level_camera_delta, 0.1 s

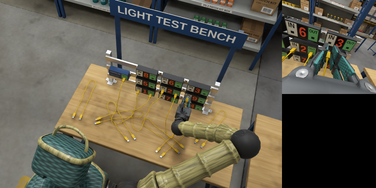R 324 1471 899, 31 26 92, 95 1 -32, 15. Base. Camera 2591, 3 84 54, 100 -3 0

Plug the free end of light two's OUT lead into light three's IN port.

R510496524500500500485 B500500500
